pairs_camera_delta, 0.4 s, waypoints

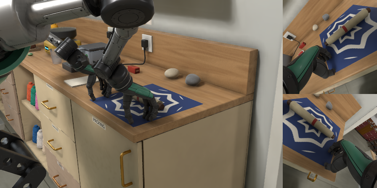R -9 75 1003, 4 94 34, 82 -23 53, 40, tips 15 19 124, 21 74 125, 4 74 125, -12 75 122, -28 77 109. L -155 7 1198, 4 94 35, -81 23 -53, 40, tips 14 -20 124, 21 -74 125, 4 -75 125, -12 -75 122, -28 -77 109. Base. Camera 1232, -3 -94 -35

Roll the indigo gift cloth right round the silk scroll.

R: position x=+3 y=+3 z=+3 rotation rx=-0.2 ry=+0.0 rz=+0.3 grip=-9 thumb thumb_x=+0 thumb_y=+4 thumb_z=+0 index index_x=+0 index_y=-4 index_z=+0 middle middle_x=+0 middle_y=-7 middle_z=+0 ring ring_x=+0 ring_y=-7 ring_z=+0 little little_x=+0 little_y=-7 little_z=+0 | L: position x=+3 y=+2 z=+4 rotation rx=+0.1 ry=+0.3 rz=+0.4 grip=-20 thumb thumb_x=+1 thumb_y=-5 thumb_z=+0 index index_x=+0 index_y=+6 index_z=+0 middle middle_x=+0 middle_y=+7 middle_z=+0 ring ring_x=+0 ring_y=+8 ring_z=+0 little little_x=+0 little_y=+8 little_z=+0 | base forward=+0 left=+0 turn_left=+0.0
